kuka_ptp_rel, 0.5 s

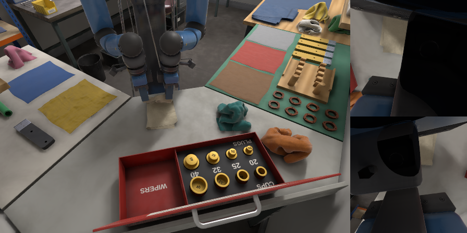R joints -30 1 115 1 -111 -67, 393 -32 91, 6 6 -100, 99 12 7, 2. L joints -25 -4 119 3 -109 -57, 382 66 82, 7 -8 -99, -99 -12 -6, 3. Torso joints 687. Base. Camera 947 58 625, -64 4 -77, 8 100 -2

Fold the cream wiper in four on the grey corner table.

R: PTP_REL {A1 4.82, A2 8.71, A3 -14.17, A4 3.83, A5 -0.77, A6 -3.33}
R: GRIP(0.0)
L: PTP_REL {A1 5.56, A2 7.41, A3 -10.85, A4 6.08, A5 -3.35, A6 -2.99}
L: GRIP(1.7)
